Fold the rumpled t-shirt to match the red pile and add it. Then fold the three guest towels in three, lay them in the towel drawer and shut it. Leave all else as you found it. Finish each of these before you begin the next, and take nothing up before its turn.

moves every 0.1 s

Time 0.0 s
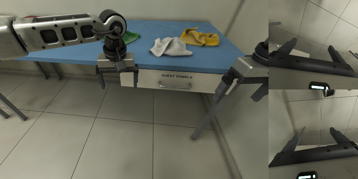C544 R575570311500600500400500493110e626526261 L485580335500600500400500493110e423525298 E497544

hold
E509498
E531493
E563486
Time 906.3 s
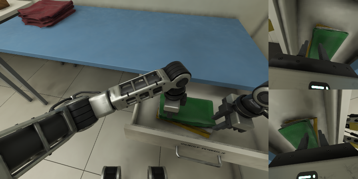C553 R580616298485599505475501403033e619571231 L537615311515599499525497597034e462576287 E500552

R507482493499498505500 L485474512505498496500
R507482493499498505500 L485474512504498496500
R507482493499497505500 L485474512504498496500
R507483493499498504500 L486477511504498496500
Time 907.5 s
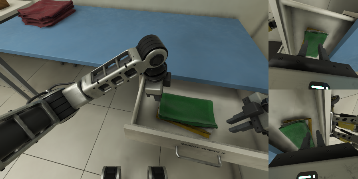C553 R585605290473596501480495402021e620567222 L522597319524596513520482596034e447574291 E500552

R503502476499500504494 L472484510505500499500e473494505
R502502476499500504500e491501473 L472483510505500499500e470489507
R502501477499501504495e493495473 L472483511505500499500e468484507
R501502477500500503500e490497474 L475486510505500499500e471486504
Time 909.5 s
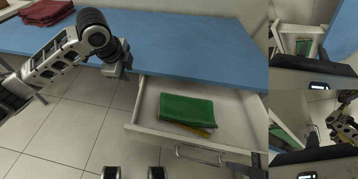C553 R582624265470588537480532407000e572576177 L495581329528591532519462591034e419565291 E500552

R501500505501500500500
R502501509503500499500
R502501510504500499500
R502501510503500499500
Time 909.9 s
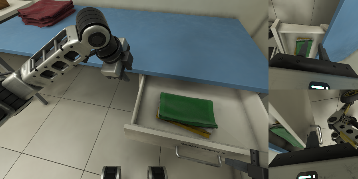C553 R583624268470587540481536409000e572577179 L494581329528591532519463591034e419565291 E500552

R502501511502500499500
R503500513502500499500
R503499513502500499500
R504499516503501498500
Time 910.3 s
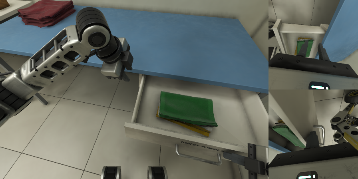C553 R584624273471586543481539410000e574580182 L495581329528591532519462591034e419565291 E500552

R505499522504501498500
R507499527505501497500e506515518
R507499530506501497500e505516519
R507499530506501497500e506514519
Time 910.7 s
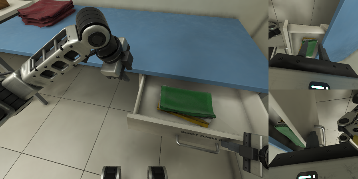C553 R585624282475584547481544412000e576585189 L494581329528591532519462591034e419565291 E500552

R507499530506500498500e506512520
R507499529506500498500
R507499529506501497500
R508499529506501497500
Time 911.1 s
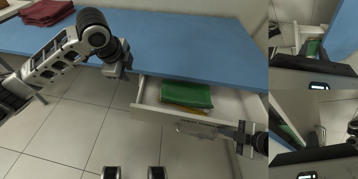C553 R588624296478581555483552417000e579591198 L495581329528591532519462591034e419565291 E500552

R508499529506501498500
R507499528505501497500
R506499524504501497500e501508518
R505499519504501498500e498507514
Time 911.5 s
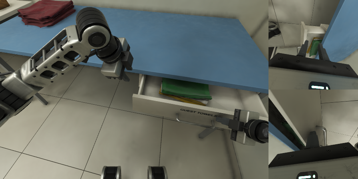C553 R591624308482577561484559421000e581594206 L494581329528591532519462591034e419565291 E500552

R504500516504501499500
R504500515504501499500
R503500510
hold
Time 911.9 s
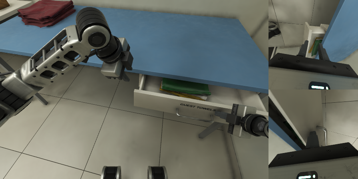C553 R592624314483574565484563424000e581596211 L494581329528591532519463591034e419565291 E500552

hold
hold
R502500510502501498500
R504500520504501497500
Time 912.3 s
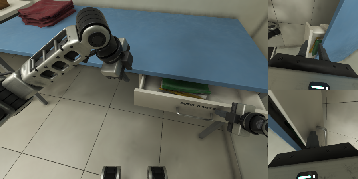C552 R593624317485573566484564425000e581596212 L495581329528591532519462591034e419565291 E500552

R506500526505501498500
R506500525505501498500
R506500524505501498500e498505517
R505499523505501498500e497505517
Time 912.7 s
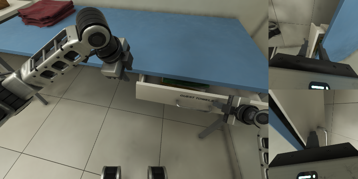C553 R595624328488569572485570430000e581598219 L495581329528591532519462591034e419565291 E500552

R505499519504501498500e499503514
R504499516503500499500e501502512
R504499514
R503499514502500499500
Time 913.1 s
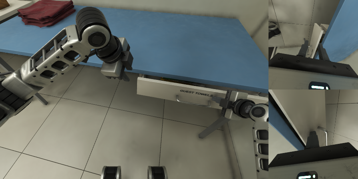C553 R597624335489566574486573433000e582599225 L494581329528591532519462591034e419565291 E500552

R503500514
R503500513502500500500
R503500510
R502500506
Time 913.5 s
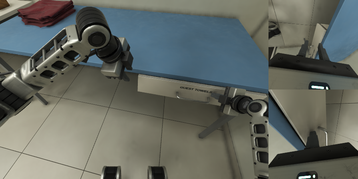C553 R598624339489565575486574434000e583599230 L495581329528591532519462591034e419565291 E500552

R501500504
R501500504
R501500504
R501500504
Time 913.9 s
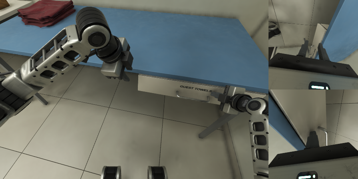C553 R598624341489565575486574434000e583599232 L495581329528591532519462591034e419565291 E500552

hold
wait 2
R501500501
R501500502
R501500503
